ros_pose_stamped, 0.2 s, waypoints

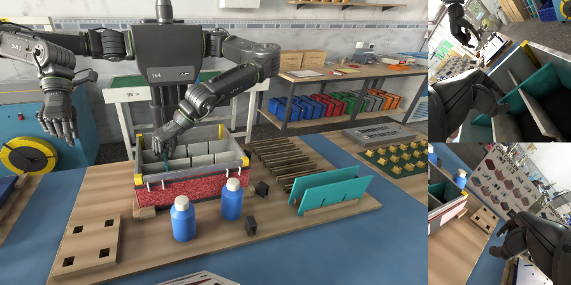R 493 -298 206, -1 0 -100, 100 -1 -1, 14, tips 13 21 105, 13 57 105, 5 36 62, -8 34 56, -18 33 50. L 498 -80 119, 5 -12 -99, -6 99 -12, 12, tips 13 -22 105, 12 -57 106, 6 -36 62, -8 -34 55, -18 -33 50. Base. Camera 1034 -86 482, -82 25 -52, 28 96 1
right_pose: {position: {x: 0.4927, y: -0.2976, z: 0.2058}, orientation: {x: -0.710, y: -0.704, z: 0.002, w: 0.001}}
right_gripper: {position: 0.0136}
right_thumb: {thumb_x: 0.0128, thumb_y: 0.0207, thumb_z: 0.1046}
right_index: {index_x: 0.0128, index_y: 0.0573, index_z: 0.1053}
right_middle: {middle_x: 0.0051, middle_y: 0.0365, middle_z: 0.0621}
right_ring: {ring_x: -0.0082, ring_y: 0.0340, ring_z: 0.0555}
right_little: {little_x: -0.0179, little_y: 0.0328, little_z: 0.0503}
left_pose: {position: {x: 0.4979, y: -0.0804, z: 0.1186}, orientation: {x: -0.029, y: 0.998, z: -0.059, w: 0.021}}
left_gripper: {position: 0.0121}
left_thumb: {thumb_x: 0.0129, thumb_y: -0.0217, thumb_z: 0.1046}
left_index: {index_x: 0.0125, index_y: -0.0567, index_z: 0.1059}
left_middle: {middle_x: 0.0056, middle_y: -0.0361, middle_z: 0.0619}
left_ring: {ring_x: -0.0082, ring_y: -0.0343, ring_z: 0.0545}
left_little: {little_x: -0.0181, little_y: -0.0326, little_z: 0.0498}
base: {forward: 0.0000, left: 0.0000, turn_left: 0.000}

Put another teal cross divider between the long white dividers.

right_pose: {position: {x: 0.4926, y: -0.2977, z: 0.2058}, orientation: {x: -0.710, y: -0.704, z: 0.003, w: 0.001}}
right_gripper: {position: 0.0137}
right_thumb: {thumb_x: 0.0131, thumb_y: 0.0206, thumb_z: 0.1046}
right_index: {index_x: 0.0126, index_y: 0.0576, index_z: 0.1054}
right_middle: {middle_x: 0.0050, middle_y: 0.0364, middle_z: 0.0622}
right_little: {little_x: -0.0177, little_y: 0.0328, little_z: 0.0504}
left_pose: {position: {x: 0.4983, y: -0.0784, z: 0.1579}, orientation: {x: -0.032, y: 0.998, z: -0.058, w: 0.021}}
left_gripper: {position: 0.0123}
left_thumb: {thumb_x: 0.0130, thumb_y: -0.0213, thumb_z: 0.1046}
left_index: {index_x: 0.0123, index_y: -0.0564, index_z: 0.1059}
left_middle: {middle_x: 0.0055, middle_y: -0.0363, middle_z: 0.0615}
left_ring: {ring_x: -0.0082, ring_y: -0.0334, ring_z: 0.0553}
left_little: {little_x: -0.0177, little_y: -0.0327, little_z: 0.0496}
base: {forward: -0.0001, left: -0.0001, turn_left: 0.000}
